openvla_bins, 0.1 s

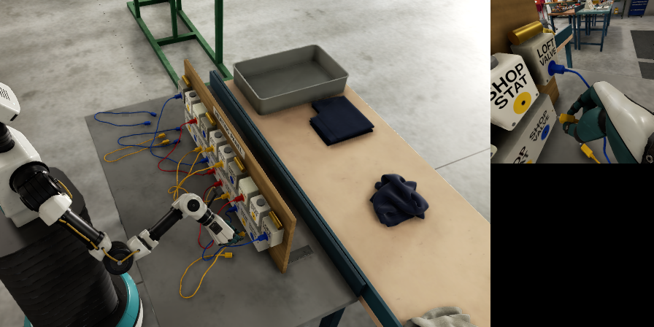R -22 262 1641, 54 32 78, 47 65 -60, 4, tips 14 33 125, 16 59 126, 7 45 63, -10 43 56, -22 42 51. Base. Camera 1506, 4 -69 -72

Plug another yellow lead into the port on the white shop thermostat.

127 118 122 128 130 131 0 128 128 128 128 128 128 128 128 128 128 128 128 128 128 128 128 128 128
